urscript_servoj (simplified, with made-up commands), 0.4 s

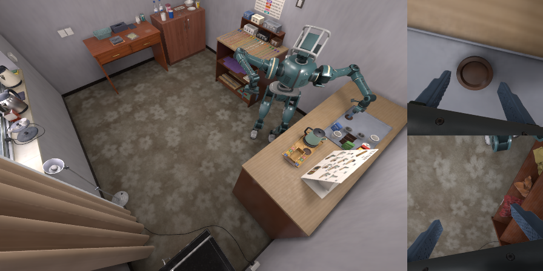R joints -7 111 12 128 109 -81 40, 325 -342 204, 0 0 -100, 0 100 0, 110. L joints 95 131 -107 105 84 -78 28, 122 617 49, 1 -1 -100, -80 60 -1, 76. Torso joints 366. Base. Camera 1501 -378 1298, -51 -18 -84, -30 95 -3
right: servoj([-0.1275, 1.9317, 0.2169, 2.2259, 1.9052, -1.4161, 0.6904])
right: rq_move(0)
left: servoj([1.6507, 2.2844, -1.8599, 1.8267, 1.4698, -1.3572, 0.4829])
left: rq_move(79)
set_torso([0.366])
set_base([0.000, 0.000, 0.0000])

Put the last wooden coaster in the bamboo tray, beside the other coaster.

right: servoj([-0.1293, 1.9335, 0.2183, 2.2255, 1.9061, -1.4154, 0.6907])
left: servoj([1.6498, 2.2731, -1.8878, 1.8204, 1.4604, -1.3368, 0.4831])
set_base([0.000, 0.000, -0.0001])
